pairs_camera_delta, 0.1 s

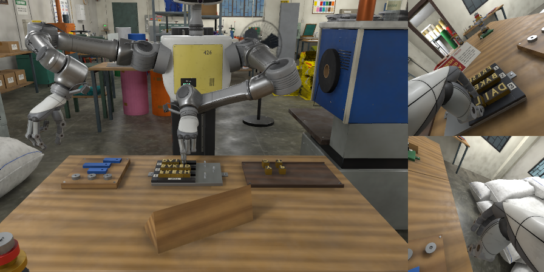R -477 20 955, 0 94 34, -69 25 -68, 29, tips 15 28 134, 25 73 135, 7 73 135, -11 44 72. L -69 78 1069, -2 98 22, -6 -22 97, 9, tips 16 -33 134, 17 -68 135, 7 -48 67, -11 -47 60. Base. Camera 478, 0 -94 -34

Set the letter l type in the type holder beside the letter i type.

R: position x=+0 y=+0 z=+0 grip=-1 thumb thumb_x=-1 thumb_y=+0 thumb_z=+0 index index_x=+0 index_y=+0 index_z=+0 middle middle_x=+0 middle_y=+0 middle_z=+0 ring ring_x=+0 ring_y=+0 ring_z=+0 | L: position x=-2 y=+4 z=-2 rotation rx=+4.6 ry=+0.0 rz=+0.0 grip=-9 thumb thumb_x=+1 thumb_y=-13 thumb_z=-4 index index_x=+2 index_y=+14 index_z=-4 middle middle_x=+0 middle_y=+0 middle_z=+0 ring ring_x=+0 ring_y=+0 ring_z=+0 | base forward=+0 left=+0 turn_left=+0.0
